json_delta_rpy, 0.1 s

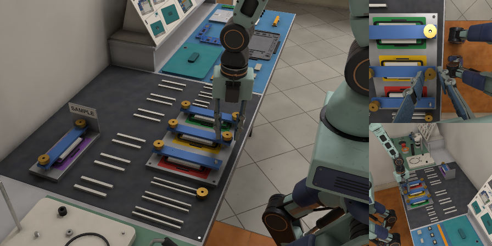R 317 -1 848, 1 0 -100, -96 -28 0, 35. Base. Camera 129 751 1477, 30 -73 -62, -92 -38 0

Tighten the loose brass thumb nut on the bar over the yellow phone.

{"arm": {"position": {"x": 0.2, "y": 0.4, "z": 0.1}, "rotation": {"roll": -0.3, "pitch": 0.4, "yaw": 12.7}}}
